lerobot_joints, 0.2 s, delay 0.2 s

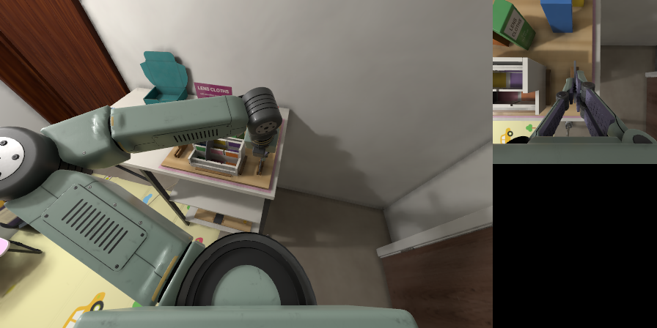R joints -69 107 72 140 87 76 -62, 612 -56 93, 40 -11 -91, -26 -97 0, 2. Torso joints 578. Base. Camera 232 0 502, 63 0 -78, 0 -100 0
{"j1.pos": -69.0, "j2.pos": 107.2, "j3.pos": 71.5, "j4.pos": 140.1, "j5.pos": 86.6, "j6.pos": 75.7, "j7.pos": -61.7, "grip.pos": 2, "t1.pos": 577.6, "forward.pos": 0.0, "left.pos": 0.0, "turn_left.pos": 0.0}

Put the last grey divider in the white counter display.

{"j1.pos": -69.5, "j2.pos": 108.1, "j3.pos": 68.2, "j4.pos": 138.6, "j5.pos": 83.3, "j6.pos": 77.1, "j7.pos": -60.3, "grip.pos": 0, "t1.pos": 577.7, "forward.pos": 0.0, "left.pos": 0.1, "turn_left.pos": 0.0}
